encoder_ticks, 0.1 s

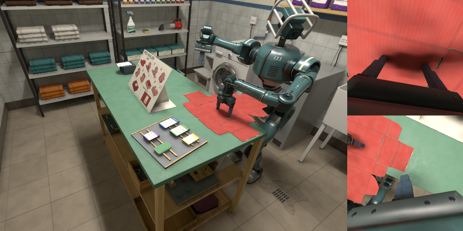R joints 102 70 -75 113 100 -96 11, 426 -295 221, 25 15 -96, 57 -82 2, 0. L joints 75 17 -78 89 75 -97 -111, 465 31 15, 0 0 -100, 0 100 0, 90. Torso joints 334. Base. Camera 1299 750 697, -44 -69 -57, -85 52 4
3209,2840,1194,3328,3190,953,2170,0,2898,2246,1157,3061,2902,950,785,90,334,0,0,2048

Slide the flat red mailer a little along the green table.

3208,2838,1194,3323,3190,953,2167,0,2889,2243,1151,3055,2898,959,782,90,333,0,0,2048
